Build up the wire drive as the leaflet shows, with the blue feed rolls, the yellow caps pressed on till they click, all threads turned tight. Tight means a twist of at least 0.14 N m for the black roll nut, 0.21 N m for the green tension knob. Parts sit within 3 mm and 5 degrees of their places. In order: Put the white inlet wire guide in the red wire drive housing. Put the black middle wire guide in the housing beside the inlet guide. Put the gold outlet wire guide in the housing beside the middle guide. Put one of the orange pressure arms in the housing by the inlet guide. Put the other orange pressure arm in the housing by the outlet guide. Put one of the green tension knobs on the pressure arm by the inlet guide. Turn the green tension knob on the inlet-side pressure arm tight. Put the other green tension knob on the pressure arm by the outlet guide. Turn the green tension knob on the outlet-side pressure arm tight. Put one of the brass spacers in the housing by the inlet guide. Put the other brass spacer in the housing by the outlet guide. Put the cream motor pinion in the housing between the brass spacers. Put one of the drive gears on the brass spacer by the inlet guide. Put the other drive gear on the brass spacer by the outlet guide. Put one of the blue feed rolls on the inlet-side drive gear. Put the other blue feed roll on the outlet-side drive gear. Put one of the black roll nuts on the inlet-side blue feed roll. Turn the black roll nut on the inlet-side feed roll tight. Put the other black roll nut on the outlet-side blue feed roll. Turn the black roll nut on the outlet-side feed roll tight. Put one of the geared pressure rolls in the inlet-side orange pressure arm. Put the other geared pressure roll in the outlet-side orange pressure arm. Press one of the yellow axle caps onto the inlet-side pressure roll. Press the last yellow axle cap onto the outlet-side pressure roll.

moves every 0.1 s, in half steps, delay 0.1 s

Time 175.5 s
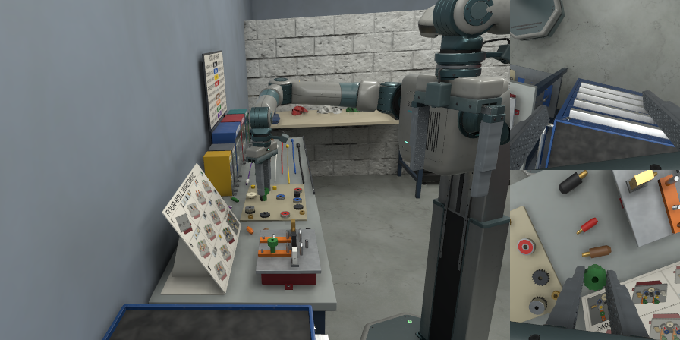C519 R501630554500600500453500412029e523552634 L578564400500600500530500405128e663497407

R509492440498424501500
R509492440498424501500
R510492441500424500500
R510492441500426500500
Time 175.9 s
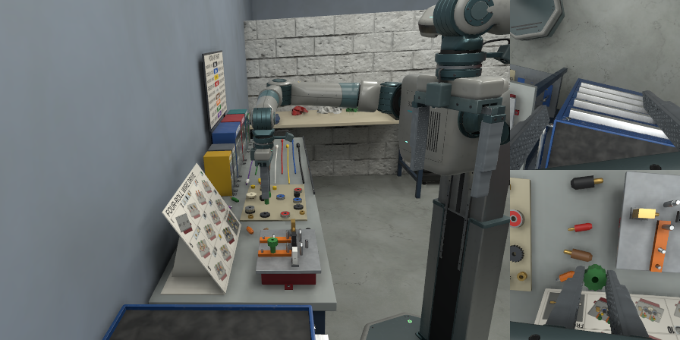C519 R502628543500600500496500400029e521552625 L578564400500600500530500405128e663497407

R510492441500426500500
R510492441500424500500
R512492440500424500500e495500436
R511492438498424501500e497496434
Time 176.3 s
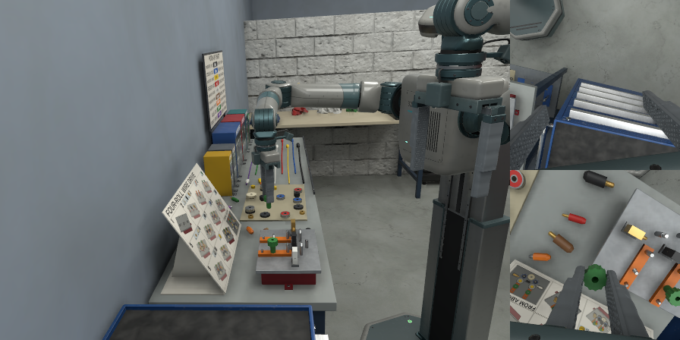C519 R504627533500600500540500408029e520553615 L578564400500600500530500405128e663497407

R509494437498426501500
R511502430498432501500
R512516424498440501500
R511540438498460501500
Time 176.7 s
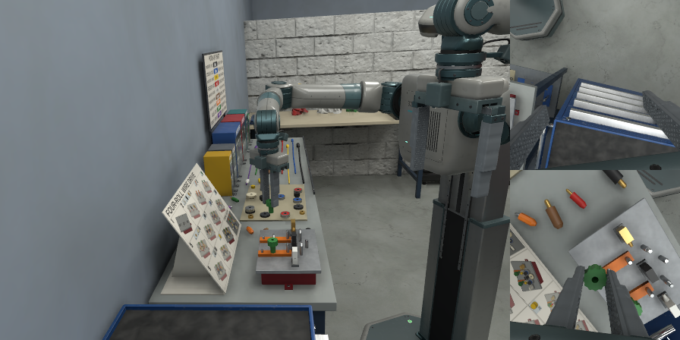C519 R505627521500600500574500433029e520553603 L578564400500600500530500405128e663497407

R507558462
R504558486
R502544499
R503526503500500500500
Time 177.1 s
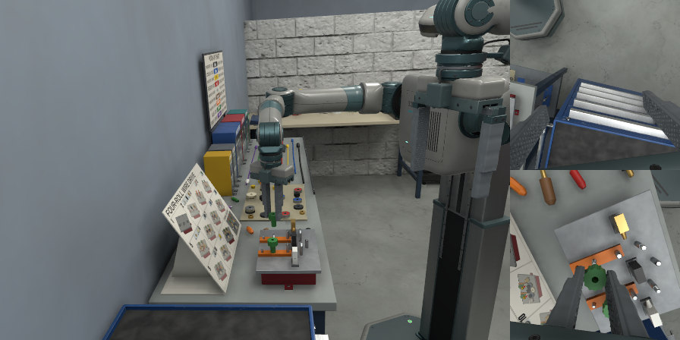C519 R506636514500600500582500443029e520559598 L578564400500600500530500405128e663497407

hold
hold
R501498502
hold
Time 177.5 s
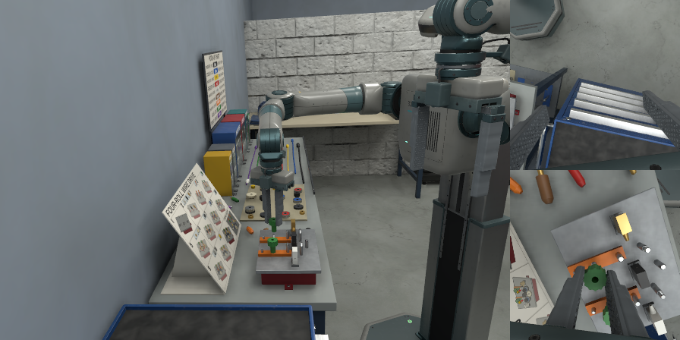C519 R506639514500600500582500443029e520560598 L578564400500600500530500405128e663497407

hold
hold
hold
R501498507
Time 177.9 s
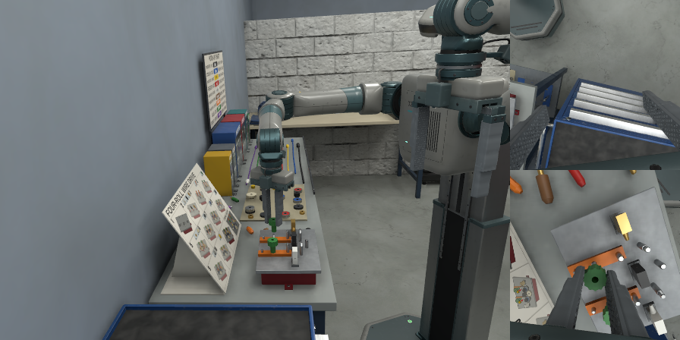C519 R506639514500600500582500443029e520560598 L578564400500600500530500405128e663497407

hold
hold
hold
hold
R500500503
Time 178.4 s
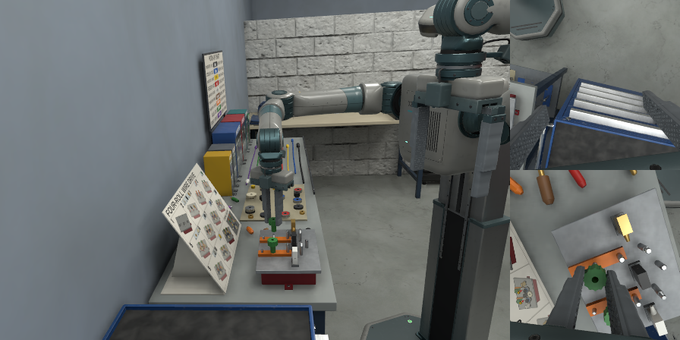C519 R506639515500600500582500443029e520560598 L578564400500600500530500405128e663497407

R500504503
R500508503
R500512503
R500512503
R501512502
